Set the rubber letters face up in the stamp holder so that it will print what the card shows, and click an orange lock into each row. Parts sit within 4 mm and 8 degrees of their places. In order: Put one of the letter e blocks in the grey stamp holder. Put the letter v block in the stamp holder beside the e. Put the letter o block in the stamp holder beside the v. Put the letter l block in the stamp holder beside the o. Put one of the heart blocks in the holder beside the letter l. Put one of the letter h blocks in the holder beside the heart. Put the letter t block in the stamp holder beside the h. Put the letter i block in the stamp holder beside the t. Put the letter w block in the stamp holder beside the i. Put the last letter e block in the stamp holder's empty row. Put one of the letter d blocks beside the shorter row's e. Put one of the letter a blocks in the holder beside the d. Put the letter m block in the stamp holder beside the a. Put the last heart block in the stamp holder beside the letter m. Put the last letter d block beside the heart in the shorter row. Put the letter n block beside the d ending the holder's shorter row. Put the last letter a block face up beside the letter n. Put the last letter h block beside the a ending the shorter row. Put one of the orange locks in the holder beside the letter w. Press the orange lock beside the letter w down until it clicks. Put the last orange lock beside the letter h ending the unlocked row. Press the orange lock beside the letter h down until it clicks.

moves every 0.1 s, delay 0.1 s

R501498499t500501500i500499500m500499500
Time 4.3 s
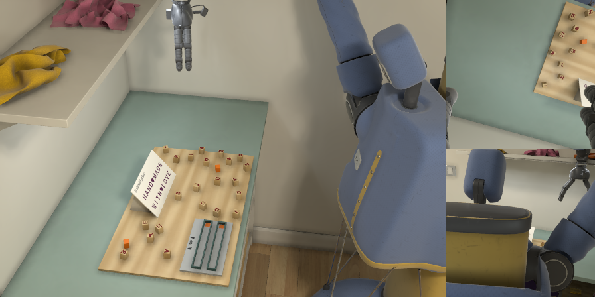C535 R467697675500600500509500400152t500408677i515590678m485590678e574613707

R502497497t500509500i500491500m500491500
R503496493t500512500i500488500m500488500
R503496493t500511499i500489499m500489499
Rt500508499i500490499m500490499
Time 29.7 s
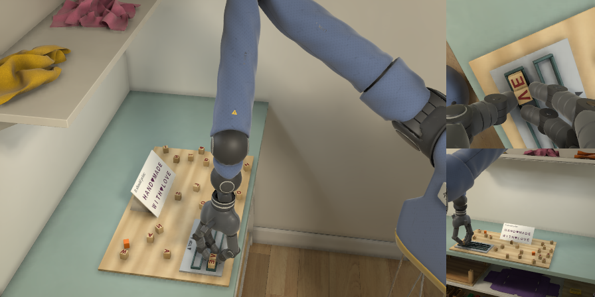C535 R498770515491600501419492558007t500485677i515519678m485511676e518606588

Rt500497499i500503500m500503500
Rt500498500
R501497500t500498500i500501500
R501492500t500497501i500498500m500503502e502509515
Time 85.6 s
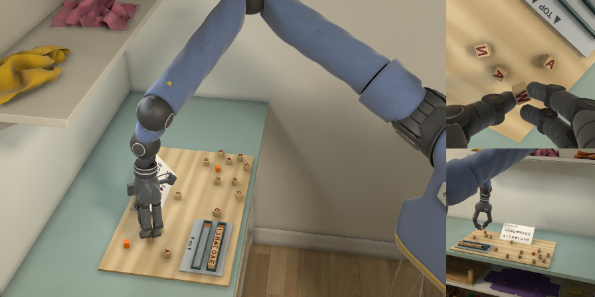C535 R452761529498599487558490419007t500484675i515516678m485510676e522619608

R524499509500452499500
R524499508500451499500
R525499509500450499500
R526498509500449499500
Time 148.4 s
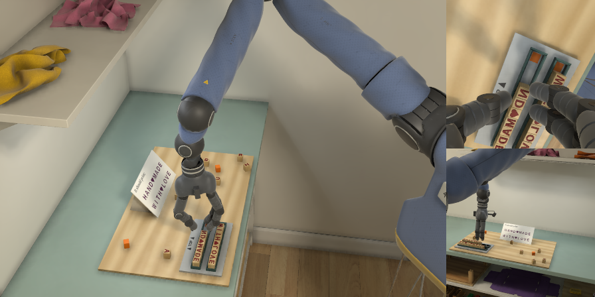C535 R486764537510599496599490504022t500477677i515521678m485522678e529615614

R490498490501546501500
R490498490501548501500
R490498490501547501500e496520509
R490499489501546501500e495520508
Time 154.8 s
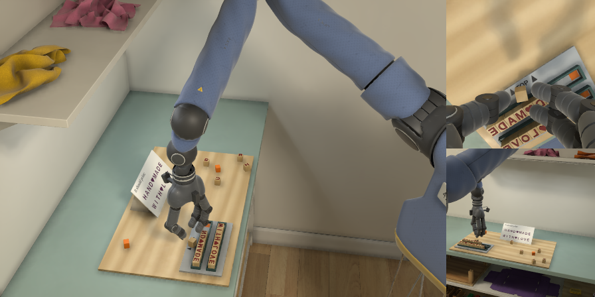C535 R479762531504600502558496582024t500476676i515522678m485523678e524606599

R502499497499455501500
R502499498499463501500
R502499498499474501500e499500499
R502502499500486500500
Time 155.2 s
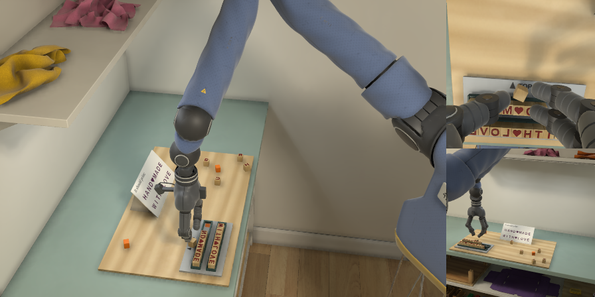C535 R479762530501600502506498600024t500476676i515522678m485523678e524602596

R501505499500495500500
hold
hold
hold
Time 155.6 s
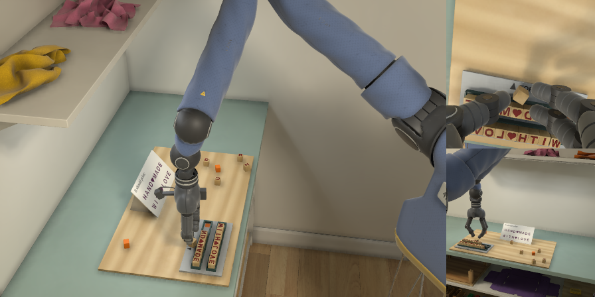C535 R479764529501600502501498600024t500476676i515522678m485523678e523603595

hold
R501501500500504500500
R501504501500507500500
R501507501500507500500
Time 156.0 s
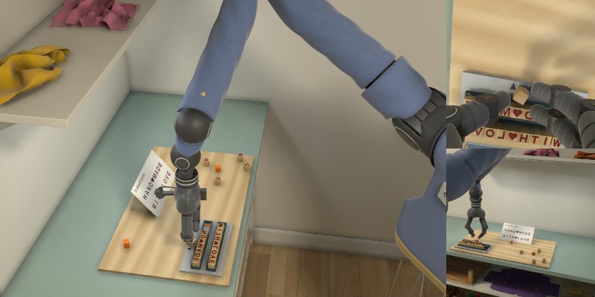C535 R479765530502600502507498600024t500476676i515522678m485523678e523604595

R501508500500505500500
R502509500
R502509500t500504500i500496500m500496500
R502507500t500510500i500495500m500490500
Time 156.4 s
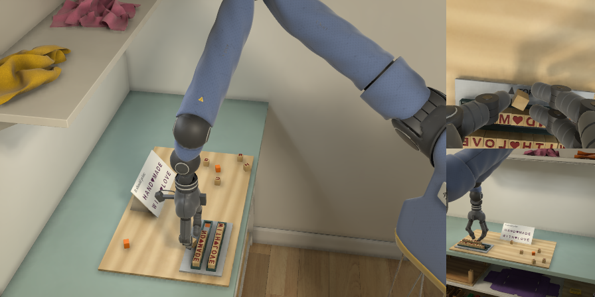C535 R479770530502600502511498599023t500477676i515522678m485522678e521607595

R501504499t500505500m500496500
R501501499t500505500i500495500m500495500
Rt500499500i500495500m500501500
Rt500501500i500500499m500499500
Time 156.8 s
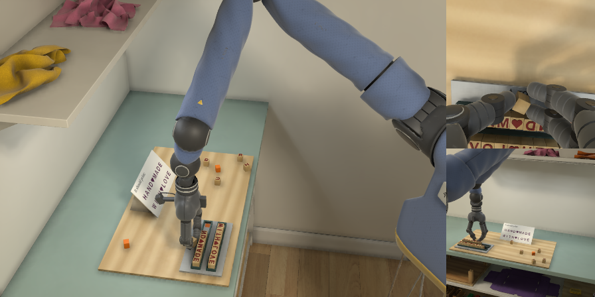C535 R479771530502600503511497599012t500483677i515516678m485518678e520608594

Rt500504498i500500499m500497499
R501500499t500506498i500499499m500496499
R501493499
R501484500t500503499
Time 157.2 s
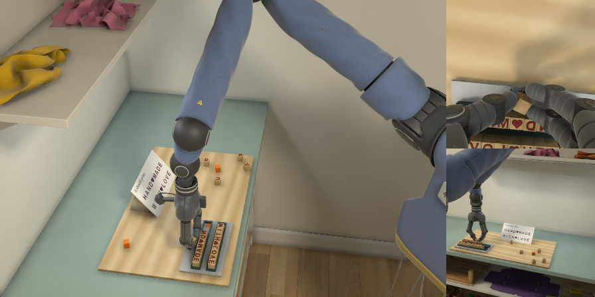C535 R479770530502600502511497599010t500485676i515515677m485519678e520607594

R502475503m500494499
R502472508i500499500
R500481522500498500500t500503499m500494498
R498492538501496502500i500499500
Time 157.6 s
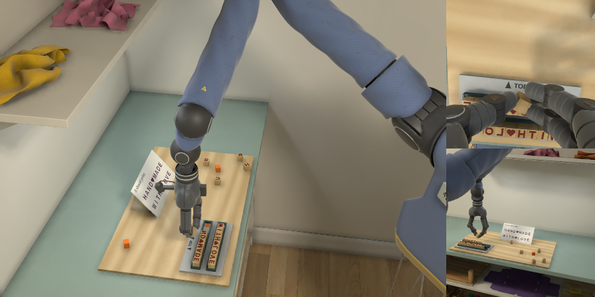C535 R479761535502600502510498599009t500484676i515514677m485518678e527602601

R497498553507497509500
R498500562513498516500
R499499565515499519500
R499498566515500521500
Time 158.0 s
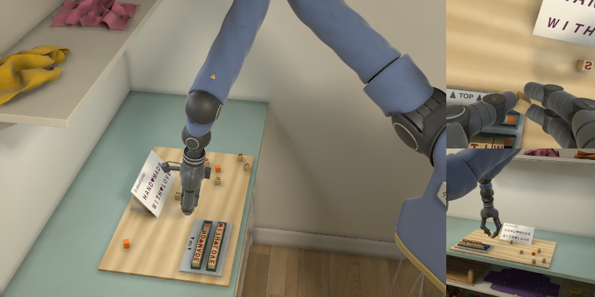C535 R477761561482597515508486599009t500484676i515513677m485518678e537601611

R498499567515500522500
R498500568515500522500
R498500568514500523500e516513526
R498499568513500524500e518517530
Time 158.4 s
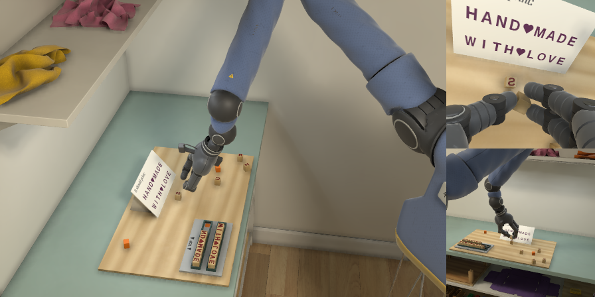C535 R475761591453582533515470594009t500484676i515513677m485518678e545603623

R498499567512500524500e521520534
R498500565511500523500e522521533
R500502549508500518500
R500502532505500512500e514518521
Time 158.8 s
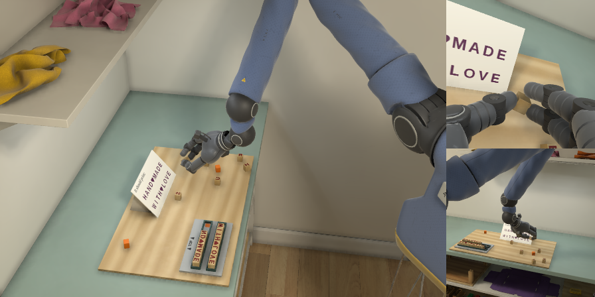C535 R473762617432559542524464590009t500484676i515513677m485518678e555610635

R500503522504500509500e510516517
R500504520503500509500
R500505521503500508500
R500504520503500508500
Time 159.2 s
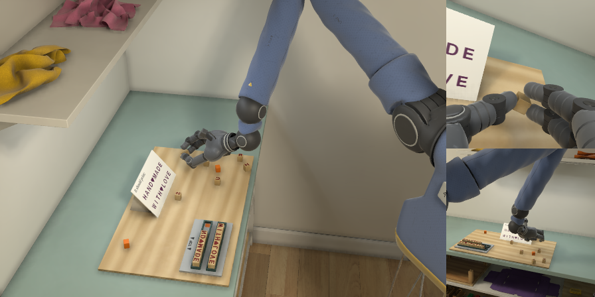C535 R472764627425549545529462588009t500484676i515513677m485518678e557614639

R500506517502500507500
R500509513501500506500
R500511511501500505500
R500512512502499505500e468521487
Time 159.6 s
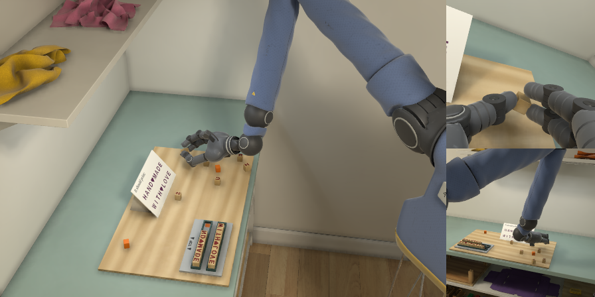C535 R472768634422541547533463587009t500484676i515513677m485518678e548618635

R500512511502499505500e471526491
R500510508e477524492
R501508505500500502500e480517490
R501504501e487512493
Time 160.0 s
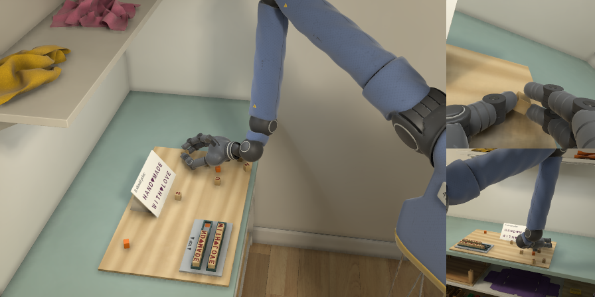C535 R472774638420537547534463587009t500484676i515513677m485518678e538625630

R501500499500500501500e495508499
Re501506504
hold
hold
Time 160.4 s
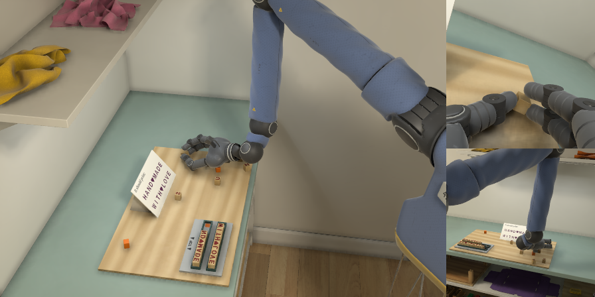C535 R472774638420536547534463586009t500484676i515513677m485518678e536626629

R501500499e499505501
R501501499e495505497
R501502499e493505495
R502502499e493504494
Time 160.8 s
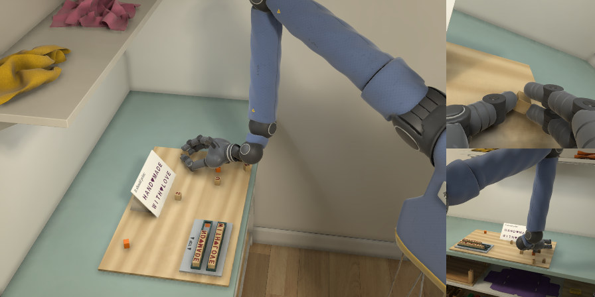C535 R471775638419536547534463587009t500484676i515513677m485518678e533626626

R502498500e504504505
R502498500
Rm500493498
hold
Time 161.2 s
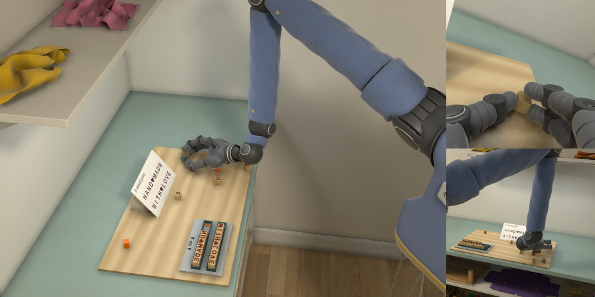C535 R471775638420536547534463587008t500485676i515513677m485518678e533626626

hold
hold
hold
Rt500501500m500497499e498503499
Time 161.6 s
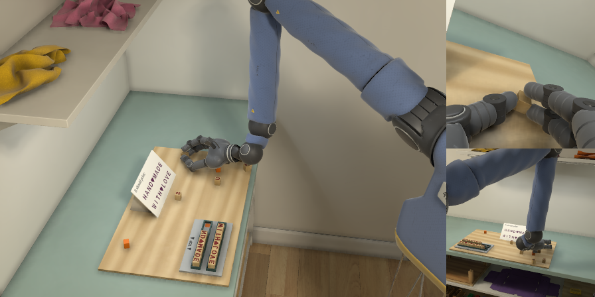C535 R471775638420536547534463586008t500485676i515513677m485518678e533626626

Rt500499500m500501500
Rt500498500i500502500m500502500e497502498
Rt500497500i500504500m500503500
Rt500496500i500505500m500504500
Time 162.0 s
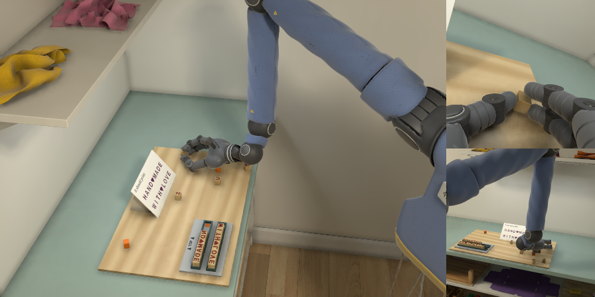C535 R471775638419536547534463587012t500483676i515515677m485520678e530625623

Rt500490500i500509501m500507500
Rt500488501i500508501m500504500
Rt500487501i500506501
Rt500488502
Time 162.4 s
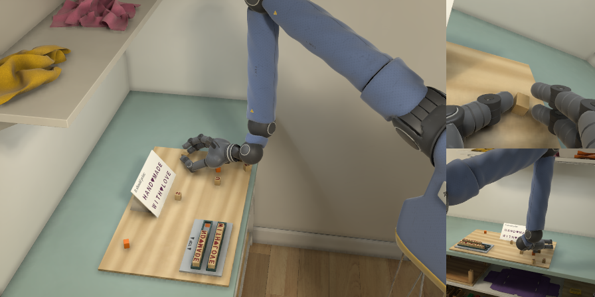C535 R471774638419536547534463586024t500478675i515523678m485525678e531625623

Rt500488502i500502500
R502496499t500488503e501499500
R502490498i500499500m500499500e498490492
R501481498t500497502i500499500e505480493
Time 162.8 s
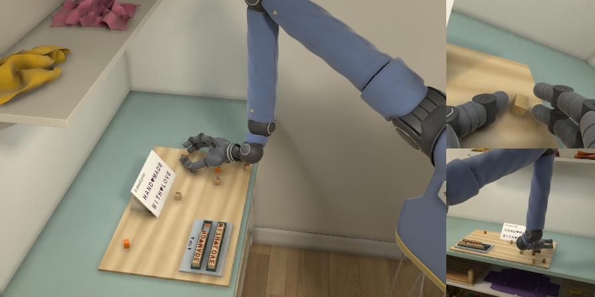C535 R471773638419536547534463587034t500468677i515525678m485525678e529623620

R501474499500500499500t500507499i500497499m500497499e519474503
R501477500499500497500t500510498i500497499m500496499e530474514
R502488501498500494500t500502499i500501500m500500501e533479520
R500495501498500492500t500501500i500499500m500498500e527483515
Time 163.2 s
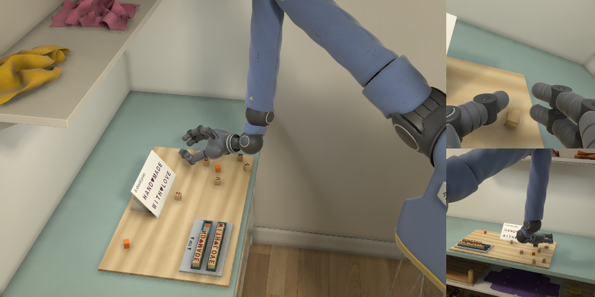C535 R471765637421540546532463587025t500475676i515522677m485522678e538611622

R499498501496500488500t500498501i500502501m500501500e517478499
R497497501494500483500t500502500i500499500m500498499
R497494501493501479500t500505499i500497500m500497499
R497494502491501476500i500497499e506467474
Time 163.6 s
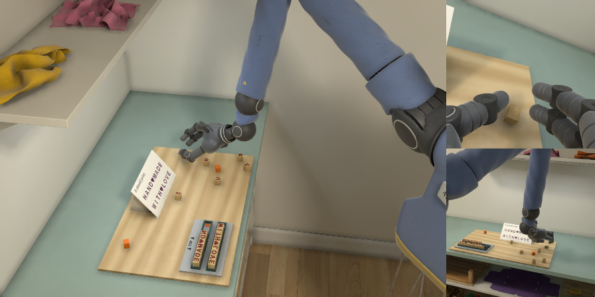C535 R470765638432560542523464590024t500476676i515522677m485521677e545598618

R497495503489501475500t500500501i500500501m500501501e508474482
R495495502489501476500t500498501i500502501e515487501
R495496503488501476500e510495505
R495497503487500476500e499500499
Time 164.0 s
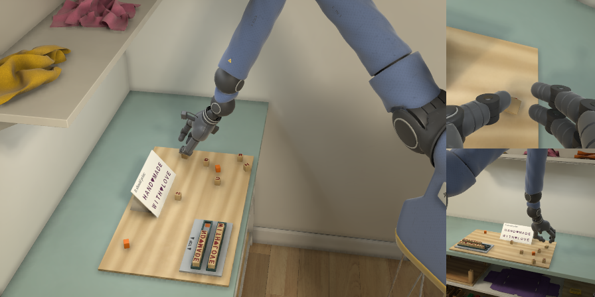C535 R469765640459586531513473595024t500476676i515522678m485522678e551590615

R494496502486500477500m500501500e491505497
R494496502485500478500e485512499
R495497502485500480500e482518502
R495498502487501483500e481523504
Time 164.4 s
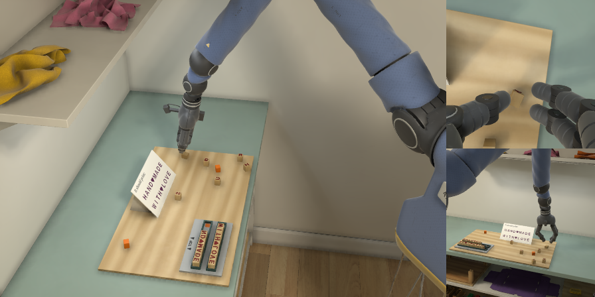C535 R467765640489599511508490599024t500476676i515523678m485523678e547592614

R497499502490502487500
R498499501495503494500
R500500500
R502504499500501500500
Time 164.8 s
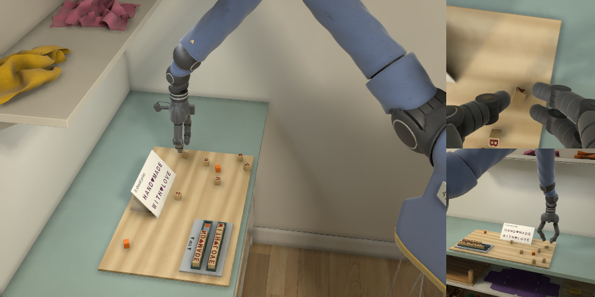C535 R466765641501600502511498599024t500476676i515523678m485523678e544596615

R501505499
R500503500
hold
hold
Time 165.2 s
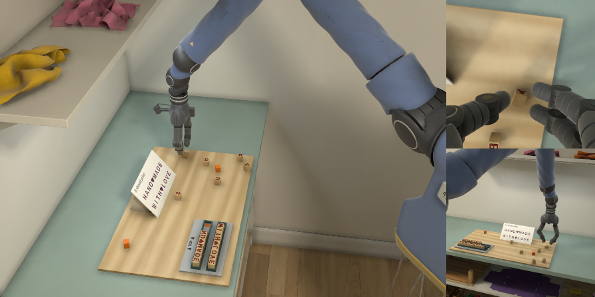C535 R466767641501600502511498599024t500476676i515523678m485523678e543598616

R502498499
hold
hold
R501500500500499500500
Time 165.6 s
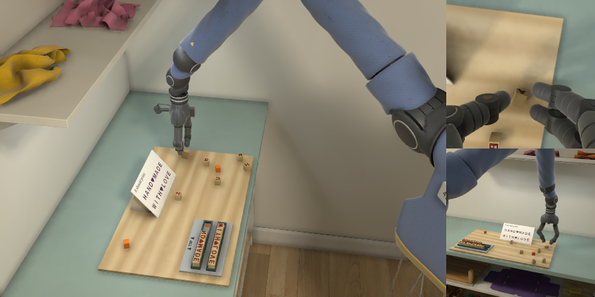C535 R466767641501600502511498599024t500476676i515523678m485523678e543598616

R501503500500498500500
R501506499500498500500
R500508499
R500509500
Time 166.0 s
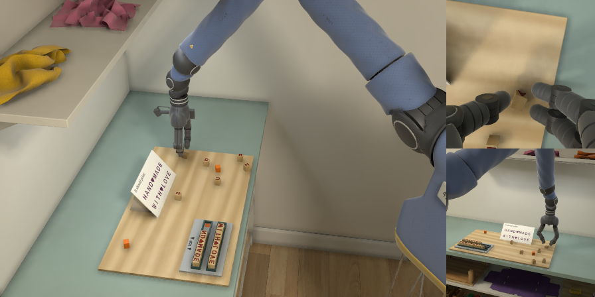C535 R466770641501600502509498600024t500476676i515523678m485523678e541600616

R501510500t500503500i500496500m500496500
R502508500t500505500i500495500m500495500
R502504499i500495500m500495500
R501501499t500505500i500495500m500495500
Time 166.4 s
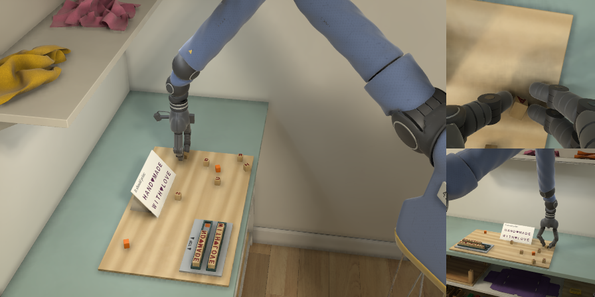C535 R466774641501600502509498600016t500480676i515519678m485518678e540603617

Rt500504500i500495500m500495500
Rt500505500i500496500
Rt500502499i500499499m500498499
R501499500t500505498i500498499m500496498
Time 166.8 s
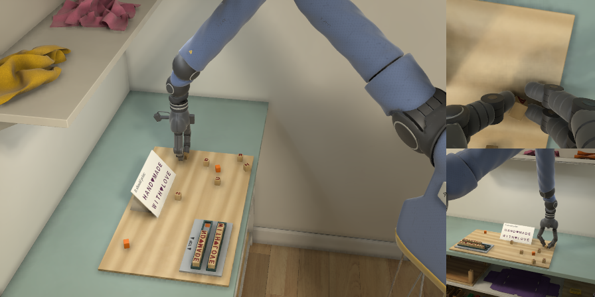C535 R466774641501600501509499600011t500482677i515514678m485516679e540603617

R502493500501499500500i500498499
R502485500t500506498i500497499m500495498
R502475498501497501500m500494498
R502470498502496502500
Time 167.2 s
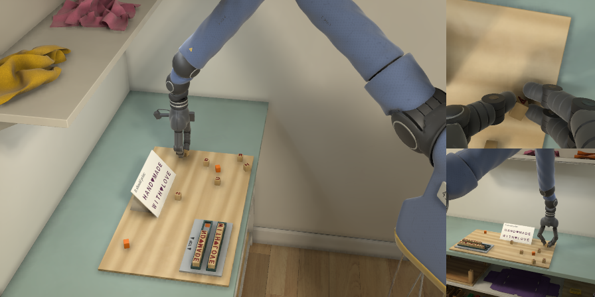C535 R466769641500600502506498600008t500483676i515511677m485516678e542599615

R503478497506497508500
R504491497512498515500
R505498497514499520500
R504499497514500522500
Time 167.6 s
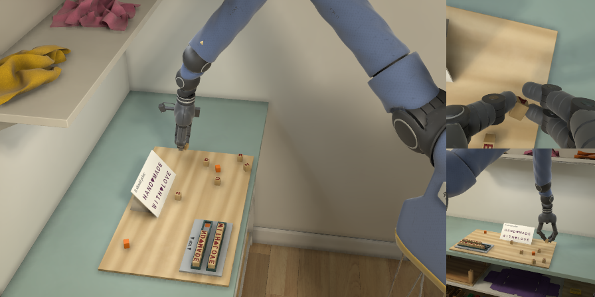C535 R467764640481597516504484599008t500483676i515511677m485516678e549590613

R504499497513500522500
R504499496513500522500
R505500497512500523500
R505501497511500524500e497521519
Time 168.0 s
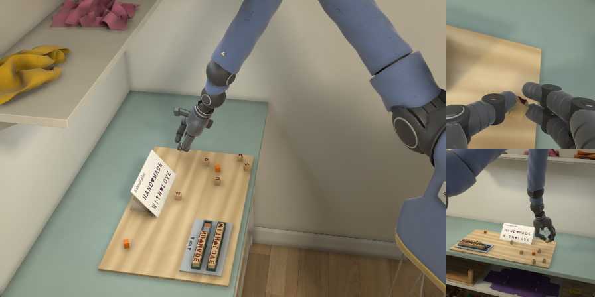C535 R467764639451581533512468594008t500483676i515511677m485516678e551590616

R504501497510500524500e496529524
R504502498509500524500e496536529
R504502498507500521500
R504502499506500518500e499540531
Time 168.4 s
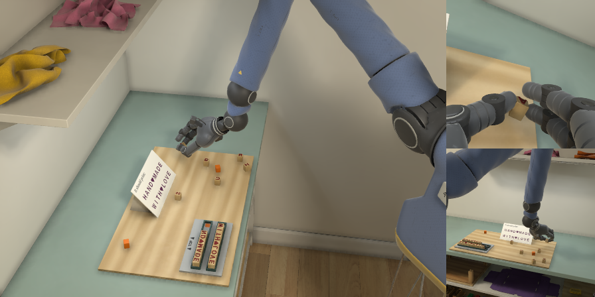C535 R468764639429556542524463590008t500483676i515511677m485516678e550601626

R502503498505499516500e495541526
R502508499504499513500
R501514499503500510500
R501516499502500509500e474548506
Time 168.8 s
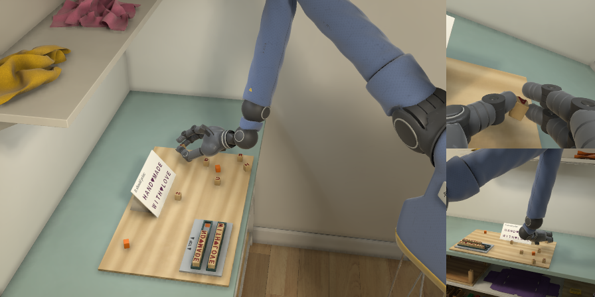C535 R468767638420540545530462587008t500483676i515511677m485516678e546616633

R502514501502500506500e477540502
R502510502e480526495
R501505500500499502500
hold
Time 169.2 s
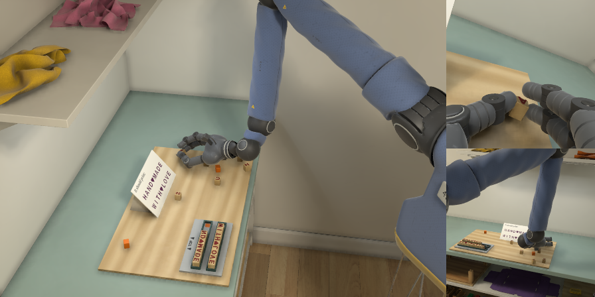C535 R468772639418535546533463587008t500483676i515511677m485516678e538626631

hold
hold
hold
R501500499e499504501
R501501499e495504497
